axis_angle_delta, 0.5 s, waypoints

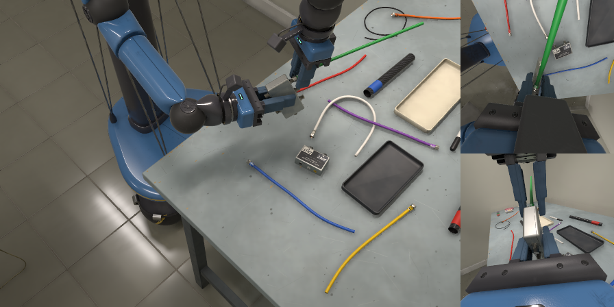R 557 -124 175, 56 83 -7, 83 -56 4, 24. L 571 -100 221, -8 -5 -100, 85 -53 -4, 21. Base. Camera 876 -721 932, -35 44 -83, 79 61 -1

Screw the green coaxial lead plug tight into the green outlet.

right position: 0.0 0.0 0.0; rotation: 0.91 -0.41 -0.03 0.1; gripper: 0.1
left position: 0.0 0.0 0.0; gripper: 0.0
base: 0.0 0.0 0.0
